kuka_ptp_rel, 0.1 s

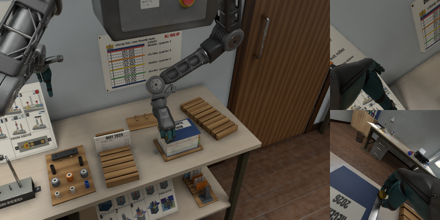R joints 16 25 -99 96 52 -71 -100, 3 -47 112, 1 3 -100, -100 0 -1, 16, tips 10 31 123, 24 62 126, 6 61 124, -10 40 61. L joints -54 35 13 135 18 -45 22, 284 348 295, 0 0 -100, -100 0 0, 96, tips 15 12 123, 21 -106 124, 4 -106 125, -13 -107 122. Torso joints 680. Base. Camera -777 295 915, 73 -31 -61, -39 -92 0

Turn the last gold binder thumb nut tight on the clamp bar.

R: PTP_REL {A1 -3.52, A2 3.25, A3 3.16, A4 1.79, A5 -2.17, A6 6.49, A7 7.33}
R: GRIP(0.0)
L: PTP_REL {A1 -0.08, A2 0.01, A3 0.07, A4 0.01, A5 0.04, A6 0.03, A7 -0.02}
